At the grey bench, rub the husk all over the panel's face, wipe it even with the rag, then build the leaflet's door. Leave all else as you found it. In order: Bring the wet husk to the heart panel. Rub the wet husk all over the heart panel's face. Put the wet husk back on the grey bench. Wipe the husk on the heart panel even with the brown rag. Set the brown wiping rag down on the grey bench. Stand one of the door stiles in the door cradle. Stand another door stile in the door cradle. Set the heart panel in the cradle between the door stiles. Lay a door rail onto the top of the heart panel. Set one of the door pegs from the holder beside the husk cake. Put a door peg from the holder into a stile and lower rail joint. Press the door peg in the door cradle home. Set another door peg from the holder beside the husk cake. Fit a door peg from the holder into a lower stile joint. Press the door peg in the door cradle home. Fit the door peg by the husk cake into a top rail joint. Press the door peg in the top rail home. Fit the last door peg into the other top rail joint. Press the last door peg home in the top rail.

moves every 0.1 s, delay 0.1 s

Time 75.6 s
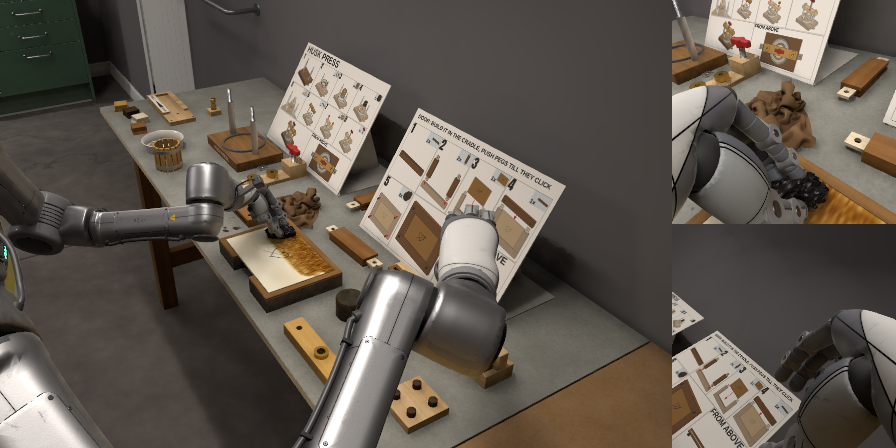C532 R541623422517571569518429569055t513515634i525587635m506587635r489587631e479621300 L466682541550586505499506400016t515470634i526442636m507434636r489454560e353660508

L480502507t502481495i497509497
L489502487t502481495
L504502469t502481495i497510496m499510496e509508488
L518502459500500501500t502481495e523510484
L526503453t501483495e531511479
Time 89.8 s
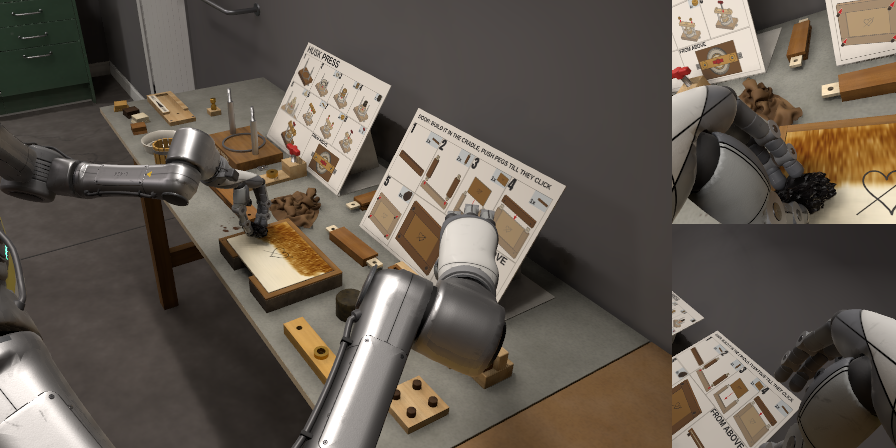C532 R541622422517571568518429569055t513515634i525587635m506587635r489587631e479621300 L458680535516598490448500414020t515474635i526438636m507437637r489453560e349646527

L505508501t502482496
L507505494t502482496
L510502485t502482496
L513502476t502482496e519507492
L516502470t502482496
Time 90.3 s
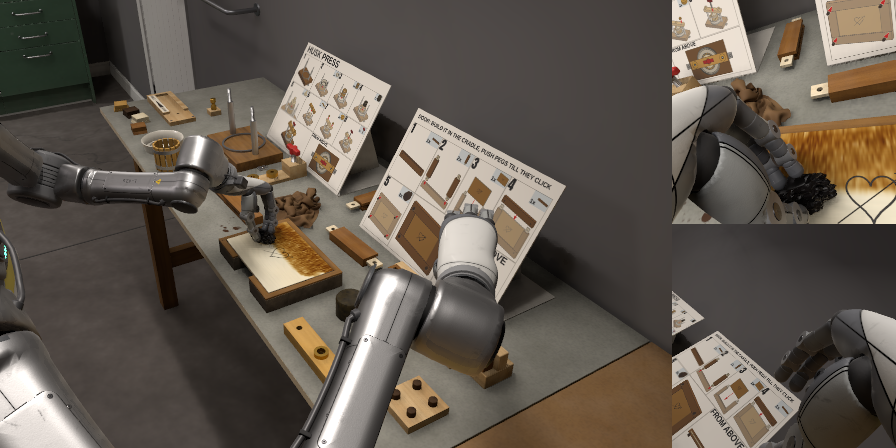C532 R541622422517571568518429569055t513515634i525587635m506587635r489587631e479621300 L462682532516598490448500414020t514474635i526438636m507438636r489453560e352648525

L518502467t502482496
L518502466t502482496
L518502465t502482496
L518502466t502482496e527508485
L519502466t502482496e528506486
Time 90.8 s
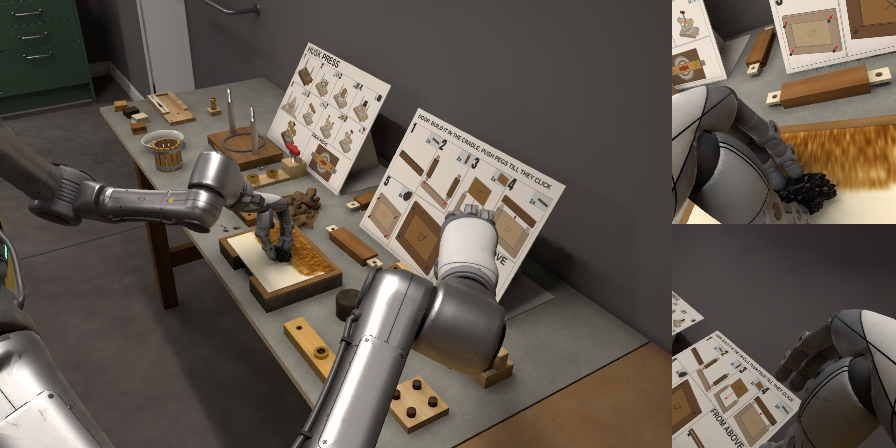C532 R541622422517571568518429569055t513515634i525587635m506587635r489587631e479621300 L473682513516598490448500414020t514474635i526438636m507438636r489453560e367654517

L518502466t502482496
L514501469t502482496
L507501473t502482496
L497502484t502482496
L488502497t502482496
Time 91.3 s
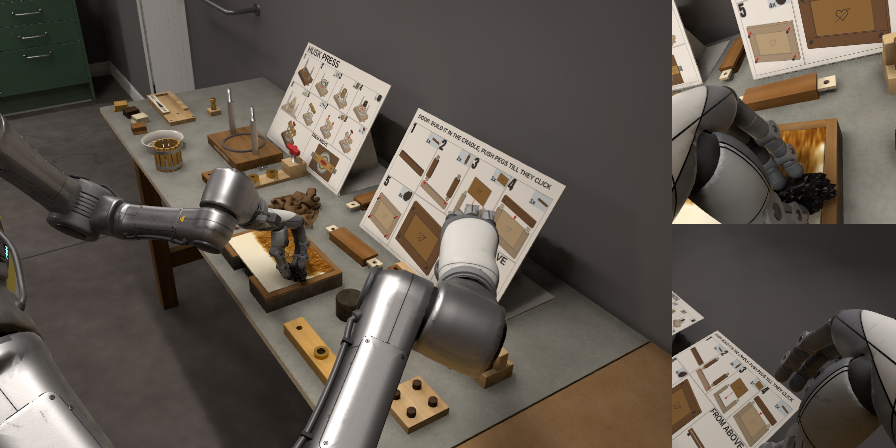C532 R541623422517571568518429569055t513515634i525587635m506587635r489587631e479621300 L480682500517598490448500414020t514474635i526438636m507438636r489453560e376656510

L482502511t502482496
L479502525t502482496e478494516
L478502532t502482496
L478501534t502482496
L479501533t502482496
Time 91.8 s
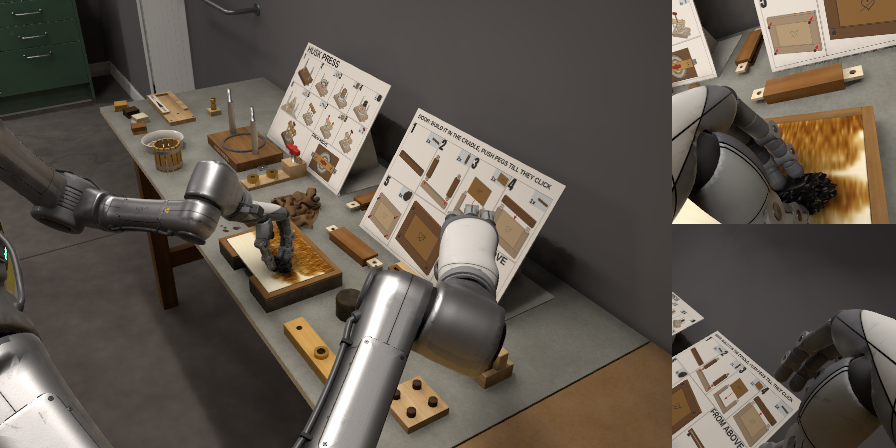C532 R541622422517571569518429569055t513515634i525587635m506587635r489587631e479621300 L470682511517598490448500415020t514474635i526438636m507438636r489453560e364655516

L479502534t502482496e475489517
L479502534t502482496
L479501534t502482496
L478501534t502482496
L478501534t502482496
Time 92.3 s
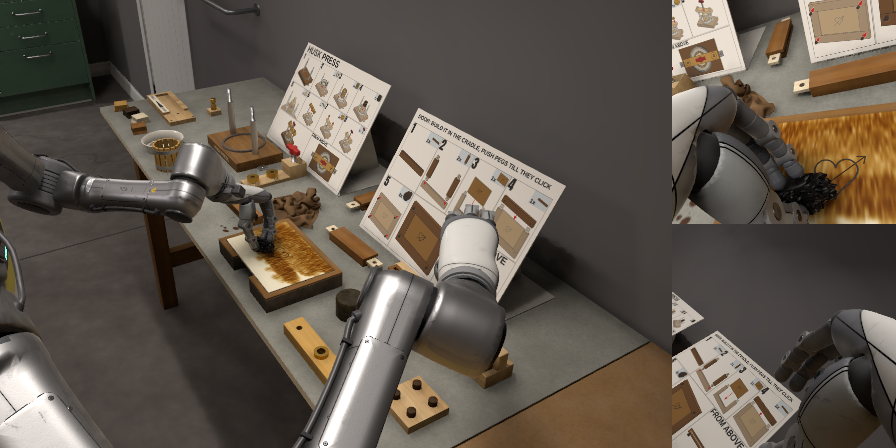C532 R541622422517571569518429568055t513515634i525587635m506587635r489587631e479621300 L461682526517598490448500415020t514474635i526438636m507438636r489453560e353650523

L484501525t502482496
L492501512t502482496e493493506
Lt502482496
Lt502482496
Lt502482496
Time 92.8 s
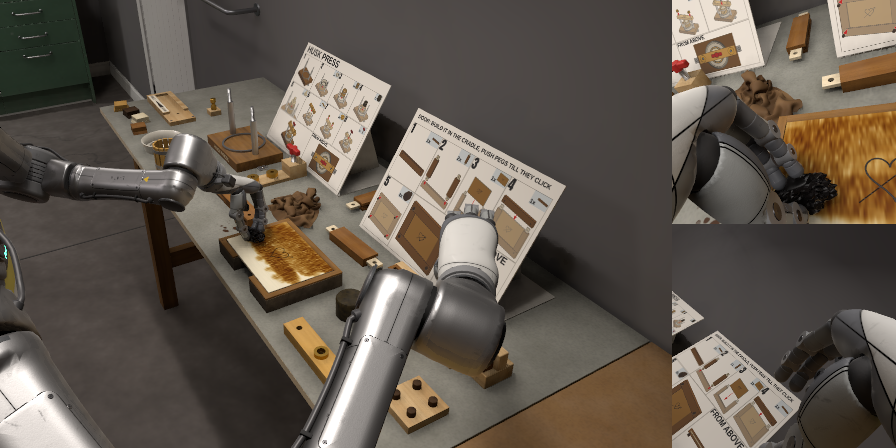C532 R541623422517571569518429569055t513515634i525587635m506587635r489587631e479621300 L456682534517598490448500415020t514474635i526438636m507438636r489453560e346646527

L495501503t502482496
L490501508t502482496
L487501506t502482496
L487501497t502482496
L496501484t502482496
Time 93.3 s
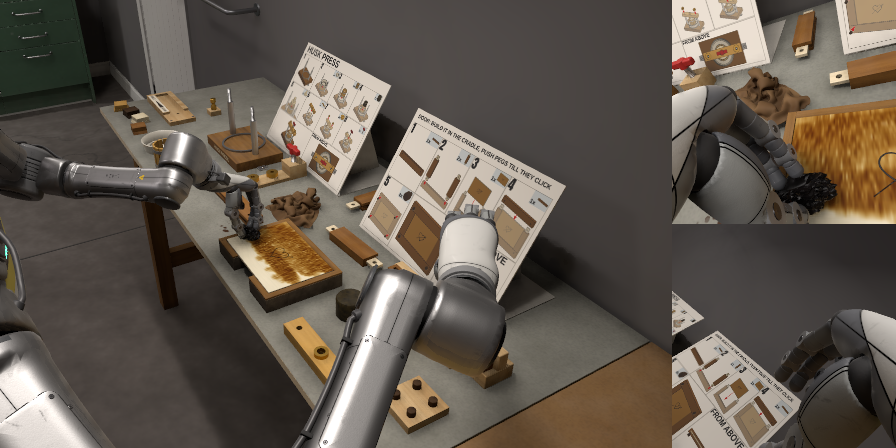C532 R541622422517571568518429569055t513515634i525587635m506587635r489587631e479621300 L452682536517598490448500414020t514474635i526438636m507438636r489453560e342645527

L509501471t502482496
L519501463t502482496
L522501461t502482496e531514486
L522501460t502482496e532513486
L521501461t502482496e532513484
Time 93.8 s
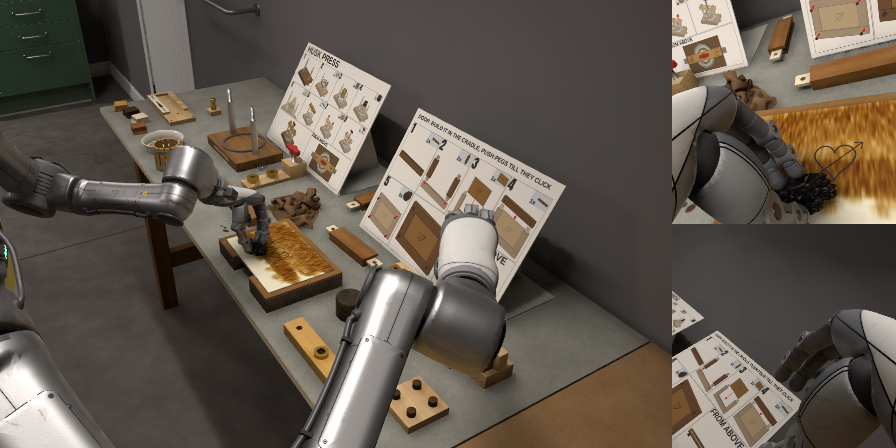C532 R541623422517571568518429569055t513515634i525587635m506587635r489587631e479621300 L461682518517598490448500414020t515474635i526438636m507438636r489453560e354652520

L521501461t502482496e532513482
L521501461t502482496
L521501461t502482496
L521501461t502482496
L511501469t502482496
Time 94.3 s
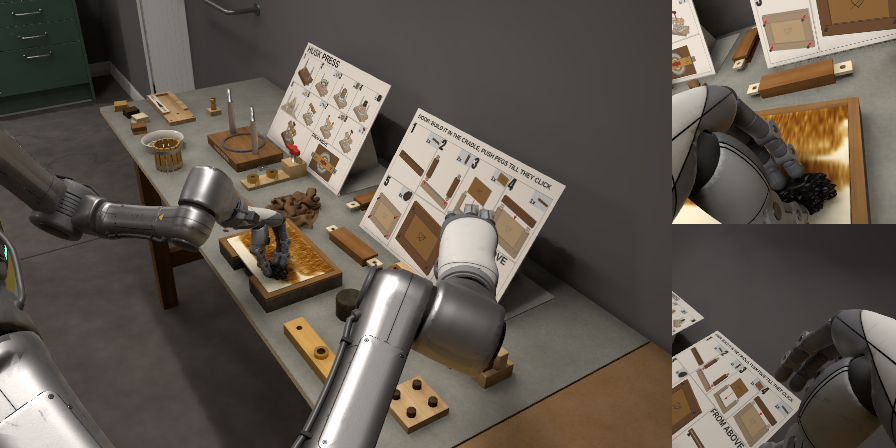C532 R541622422517571568518429569055t513515634i525587635m506587635r489587631e479621300 L473682498517598490448500414020t515474635i526438636m507438636r489453560e371658509

L496501483t502482496e503503494
L484501503t502482496e487499506
L478502523t502482496e476495515
L475501535t502482496e470491519
L475501539t502482496e469489520
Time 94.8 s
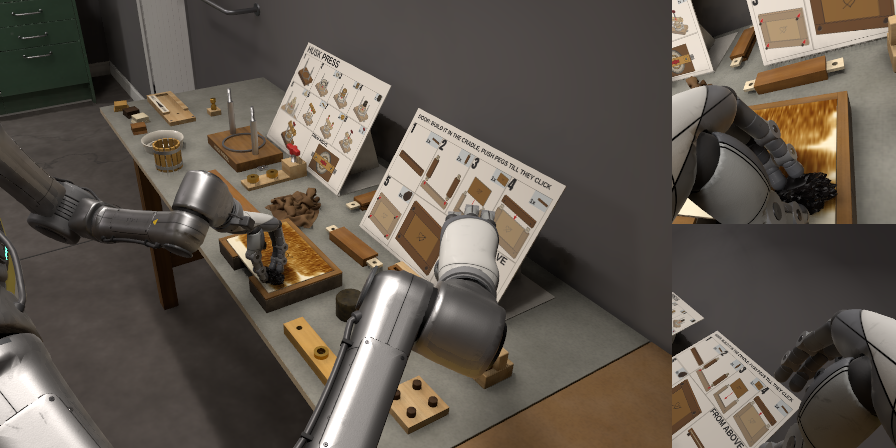C532 R541622421517571569518429569055t513515634i525587635m506587635r489587631e479621300 L466682502517598490448500414020t515474635i526438636m507438636r489453560e363657513

L476501539t502482496e469488520
L476501539t502482496
L476501539t502482496
L476501539t502482496
L476501539t502482496e470482516
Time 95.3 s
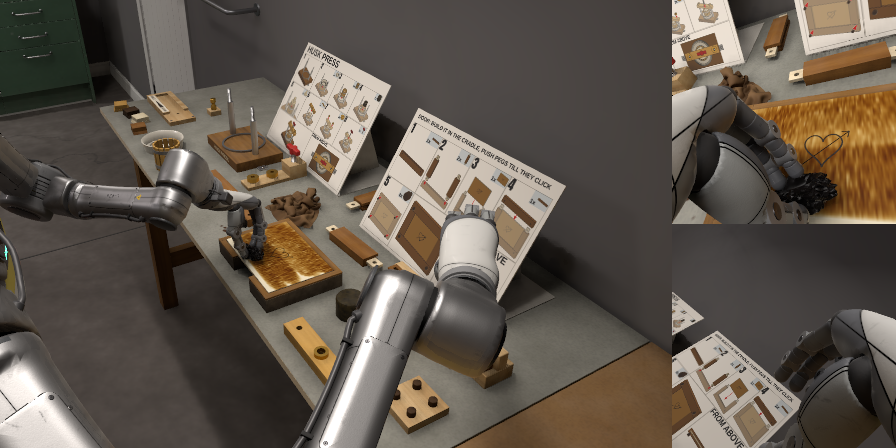C532 R541622422517571569518429568055t513515634i525587635m506587635r489587631e479621300 L455682522517598489448500415020t515474635i526438636m507438636r489453560e347650522

L476501539t502482496e471480516
L479501527t502482496
L483501509t502482496
L494501491t502482496
L506501477t502482495
